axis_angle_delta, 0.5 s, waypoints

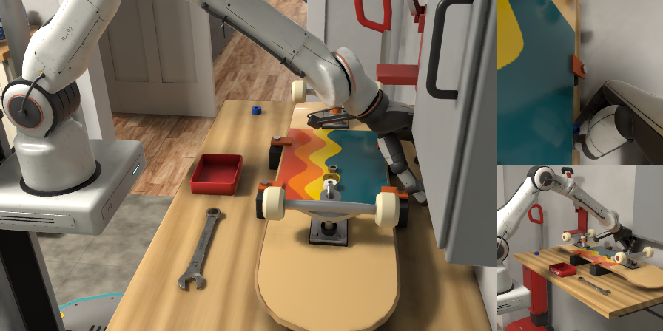R 825 -23 21, 41 -39 -82, 66 75 -3, 8, tips 21 45 177, 22 88 179, 9 62 106, -14 57 94, -30 55 85. Base. Camera 647 -903 573, -16 85 -50, 99 16 -4

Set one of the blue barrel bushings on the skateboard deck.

position: -0.2 1.0 4.0; rotation: 0.23 0.82 -0.53 0.3; gripper: 0.0; thumb: 0.1 0.5 -0.2; index: 0.1 -0.5 -0.2; middle: 0.0 0.0 -0.8; ring: 0.0 0.0 -0.6; little: 0.1 0.1 -0.6
base: 0.1 0.0 0.0
